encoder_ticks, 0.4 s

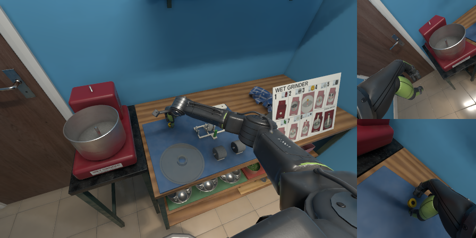R joints 60 29 -71 68 39 -55 47, 641 -187 35, 0 1 -100, 100 -2 0, 38, tips 15 21 125, 24 73 125, 6 74 125, -10 40 66, -21 39 59. L joints 37 93 -14 129 84 -77 39, 382 356 325, -1 -1 -100, -100 1 1, 21, tips 15 -29 125, 24 -64 125, 6 -65 125, -10 -40 66, -22 -39 59. Torso joints 416. Base. Head -21 45. Camera 99 -27 627, 66 -25 -71, -35 -94 0
2730,2382,1235,2822,2491,1427,2582,38,15,21,125,24,73,125,6,74,125,-10,40,66,-21,39,59,2472,3101,1886,3511,3002,1168,2490,21,15,-29,125,24,-64,125,6,-65,125,-10,-40,66,-22,-39,59,416,0,0,2048,1812,2560

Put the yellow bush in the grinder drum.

2722,2377,1234,2812,2485,1438,2582,20,15,30,124,24,64,125,6,65,124,-10,40,65,-21,39,59,2472,3102,1885,3510,3002,1169,2490,21,15,-29,125,24,-64,125,6,-65,125,-10,-40,66,-21,-40,59,416,0,0,2048,1814,2560
